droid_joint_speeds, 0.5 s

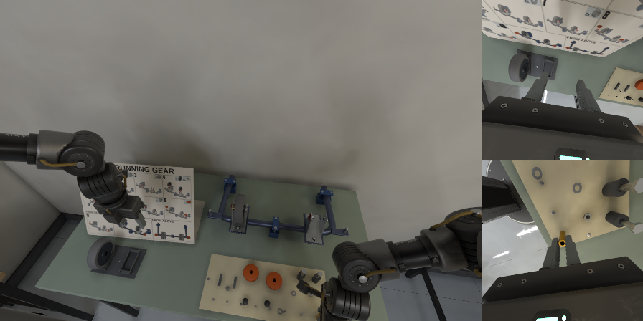R joints 61 27 -121 117 -59 -43 92, 275 -201 46, 0 0 -100, 99 -13 0, 13. L joints 92 57 -123 117 -61 -13 -34, 399 390 195, 0 0 -100, 0 -100 0, 55. Torso joints 926. Base. Camera 129 12 816, 68 10 -73, 15 -99 0

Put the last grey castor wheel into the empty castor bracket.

[0.00, 0.00, 0.00, 0.00, 0.00, 0.00, -0.01, 1.00, -0.19, 0.53, -0.06, -0.31, 0.26, 0.03, -0.84, 0.50, 0.001, 0.000, 0.000, 0.000]
